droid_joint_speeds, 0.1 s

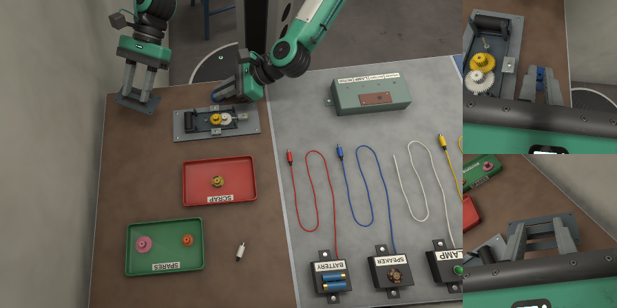R joints -1 9 -49 85 -47 -41 -111, 486 -4 94, 82 14 -56, 16 -99 -1, 39. L joints -22 8 -6 84 74 -43 83, 347 132 21, 46 -68 -57, -83 -55 -1, 11. Torso joints 930. Base. Camera 679 434 691, -28 -25 -93, -54 84 -7

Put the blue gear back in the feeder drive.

[0.00, 0.00, 0.00, 0.00, -0.01, 0.00, 0.00, 0.74, -0.13, 0.07, 0.01, 0.33, -0.14, -0.05, 0.27, 0.93, 0.001, 0.000, 0.000, 0.00]
